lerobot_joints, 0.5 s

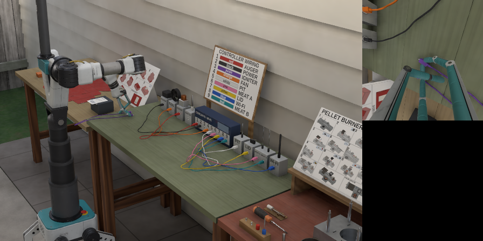R joints 89 -2 -109 88 -115 80 114, 496 132 17, 40 -13 -91, -87 27 -42, 38, tips 0 53 154, 10 4 201, -10 6 201. Torso joints 416. Base. Camera -788 -2753 1330, 45 80 -40, 87 -50 0
{"j1.pos": 89.3, "j2.pos": -2.3, "j3.pos": -109.4, "j4.pos": 87.8, "j5.pos": -115.1, "j6.pos": 79.8, "j7.pos": 114.0, "grip.pos": 21, "thumb_x.pos": 0.0, "thumb_y.pos": 53.2, "thumb_z.pos": 154.5, "index_x.pos": 9.7, "index_y.pos": 4.2, "index_z.pos": 200.6, "middle_x.pos": -10.3, "middle_y.pos": 5.7, "middle_z.pos": 201.2, "t1.pos": 415.8, "forward.pos": 0.0, "left.pos": 0.0, "turn_left.pos": 0.0}

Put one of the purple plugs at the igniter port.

{"j1.pos": 94.6, "j2.pos": 0.2, "j3.pos": -106.8, "j4.pos": 93.0, "j5.pos": -111.1, "j6.pos": 81.6, "j7.pos": 112.3, "grip.pos": 13, "thumb_x.pos": 0.0, "thumb_y.pos": 53.1, "thumb_z.pos": 154.5, "index_x.pos": -5.9, "index_y.pos": 2.7, "index_z.pos": 195.5, "middle_x.pos": 6.0, "middle_y.pos": 4.4, "middle_z.pos": 196.1, "t1.pos": 412.3, "forward.pos": -0.1, "left.pos": 0.0, "turn_left.pos": 0.0}
